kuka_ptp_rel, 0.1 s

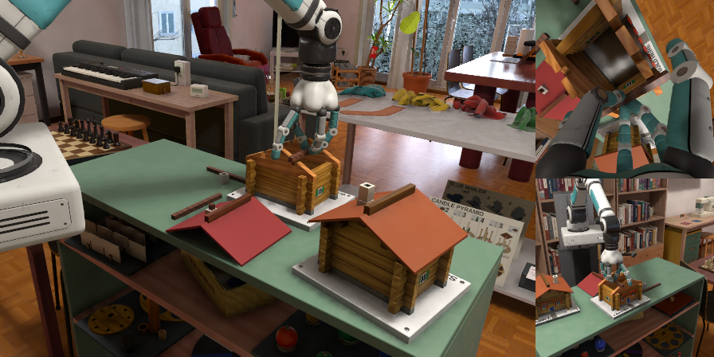R joints -6 38 86 1 56 74, 666 63 145, 0 1 -100, 36 -93 -1, 7, tips 0 -12 146, 89 -29 145, 7 9 146, -7 9 146, -89 -29 145. Torso joints 722. Base. Camera 87 -694 470, 49 78 -39, 85 -52 3

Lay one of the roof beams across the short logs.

PTP_REL {A1 -0.05, A2 0.02, A3 0.06, A4 0.00, A5 -0.08, A6 0.05}
GRIP(0.0)
